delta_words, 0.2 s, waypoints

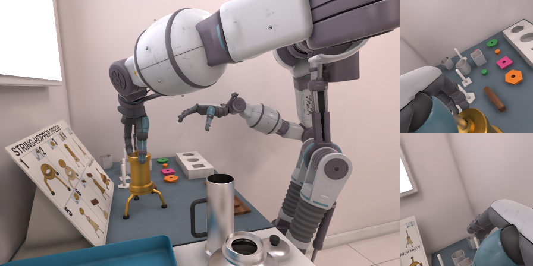R -28 162 1109, -50 52 -69, -87 -30 40, 119, tips 21 -14 152, 30 130 154, 6 130 155. L -187 193 695, 2 100 -1, 45 -2 -90, 74, tips 21 -11 153, 30 -106 155, 5 -105 155. Base. Camera 1192, 0 19 98, 100 1 0

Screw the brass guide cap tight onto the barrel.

R right 0 tipaway 0t500500500i500500500m500500500 L right 0 ccw 16 tipleft 1 open 1t500500500i500500500m500500500 B500500500
